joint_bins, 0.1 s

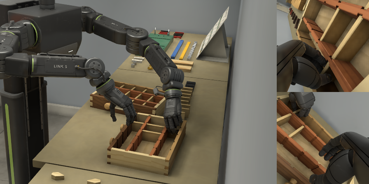R joints 93 59 -99 107 67 -52 40, 561 -222 124, 1 1 -100, 96 29 1, 39, tips 13 14 104, 18 65 106, 3 65 105, -10 65 103, -23 67 91. L joints 82 1 -101 39 112 -39 -59, 682 -50 43, 33 8 -94, -18 98 2, 3, tips 12 -30 104, 20 -47 105, 5 -45 105, -8 -36 47, -18 -35 43. Torso joints 727. Base. Camera 1194 -1267 720, -45 81 -38, 87 50 4

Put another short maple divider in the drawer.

128 128 128 128 128 128 128 122 128 128 128 128 128 128 128 128 128 128 128 128 128 128 128 128 128 128 127 128 128 127 8 128 132 129 128 127 128 128 126 129 128 128 128 128 128 128 128 128 128 128
